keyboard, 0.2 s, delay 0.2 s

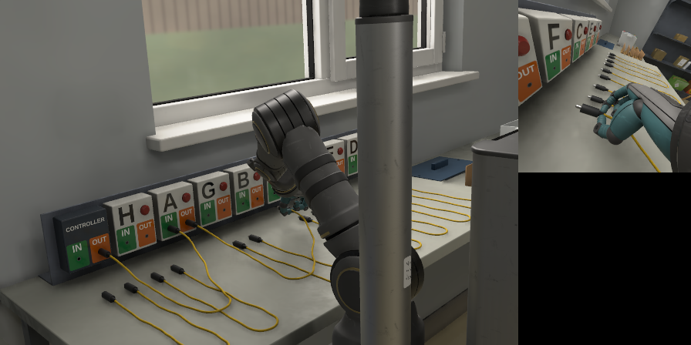R 51 447 1300, -23 90 38, 85 0 53, 0, tips 14 30 90, 17 44 92, 5 37 58. Base. Camera 487, -2 25 97, 100 6 0

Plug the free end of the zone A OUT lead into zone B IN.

> a26 f14 w10 k1 q1 middle 1 0 -1
